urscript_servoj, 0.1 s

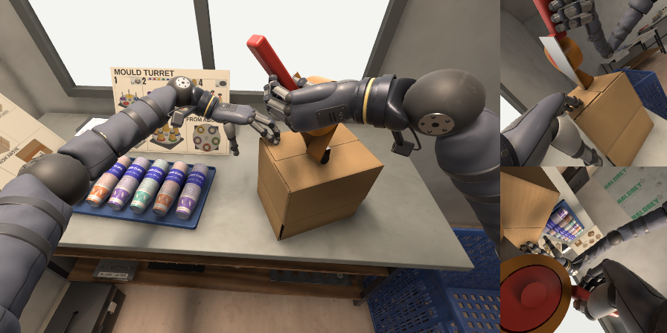R joints 57 38 -35 127 68 -59 -98, 517 -34 1188, 90 43 0, -38 80 -47, 18, tips 15 27 125, 21 59 125, 4 61 125, -13 62 120, -28 61 109. L joints 72 24 -67 60 129 -72 -71, 594 23 988, -11 -45 -88, 7 88 -46, 96, tips 15 10 124, 22 -106 124, 5 -109 124, -12 -106 121, -28 -102 103. Torso joints 678. Base. Head 4 46. Camera 128 6 1391, 70 4 -72, 6 -100 0
servoj([0.9978, 0.6596, -0.6093, 2.2253, 1.1933, -1.0370, -1.7137]) # right
rq_move(208) # right
set_thumb([0.015, 0.027, 0.125]) # right
set_index([0.021, 0.059, 0.125]) # right
set_middle([0.004, 0.061, 0.125]) # right
set_ring([-0.013, 0.062, 0.120]) # right
set_little([-0.028, 0.061, 0.109]) # right
servoj([1.2591, 0.4271, -1.1619, 1.0447, 2.2588, -1.2578, -1.2389]) # left
rq_move(0) # left
set_thumb([0.015, 0.010, 0.124]) # left
set_index([0.022, -0.106, 0.124]) # left
set_middle([0.005, -0.109, 0.124]) # left
set_ring([-0.012, -0.106, 0.121]) # left
set_little([-0.028, -0.102, 0.103]) # left
set_torso([0.678])
set_base([0.000, 0.000, 0.0000])
set_head([0.0617, 0.7999])

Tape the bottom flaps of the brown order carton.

servoj([1.0192, 0.5874, -0.6688, 2.2464, 1.0843, -1.0628, -1.6277]) # right
rq_move(249) # right
set_thumb([0.023, 0.061, 0.111]) # right
set_index([0.021, 0.053, 0.123]) # right
set_middle([0.004, 0.054, 0.122]) # right
set_ring([-0.012, 0.058, 0.119]) # right
set_little([-0.028, 0.054, 0.108]) # right
servoj([1.2635, 0.4140, -1.1809, 1.0272, 2.2393, -1.2590, -1.2285]) # left
rq_move(21) # left
set_index([0.021, -0.103, 0.125]) # left
set_middle([0.004, -0.100, 0.127]) # left
set_ring([-0.013, -0.104, 0.122]) # left
set_little([-0.028, -0.103, 0.103]) # left
set_base([0.000, 0.000, -0.0001])
